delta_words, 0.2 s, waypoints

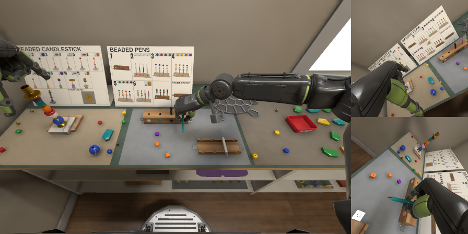R 32 462 374, -3 99 16, -100 -5 7, 0, tips 15 37 124, 16 56 125, 7 46 62, -10 42 56, -22 42 51. L -318 199 241, 0 100 0, 0 0 -100, 72, tips 15 12 123, 16 -105 124, 6 -44 75, -10 -40 67, -21 -39 60. Base. Head 0 50. Camera 566, 0 77 64, 100 0 0

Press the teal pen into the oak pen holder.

R left 19 up 5 away 14 tipaway 9 open 1t502513496i502487495m500500500r500499500l501499500 L right 0 tipaway 0 open 1t500500500i500500500m500500500r500500500l501500501 B500500500
